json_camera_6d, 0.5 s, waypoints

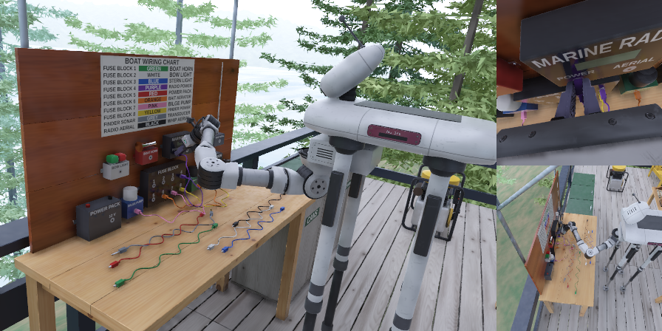R -310 -59 1694, -68 51 53, 50 -20 84, 13. Base. Camera 732, 11 -95 -30
{"arm": {"position": [-0.310, -0.059, 1.694], "rotation": [-0.534, -0.838, 0.114, 0.499, -0.203, 0.842], "gripper": 0.013}, "base": [0.000, 0.000, 0.000]}

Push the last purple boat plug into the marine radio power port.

{"arm": {"position": [-0.309, -0.059, 1.694], "rotation": [-0.531, -0.840, 0.114, 0.501, -0.203, 0.841], "gripper": 0.026}, "base": [0.000, 0.000, 0.000]}
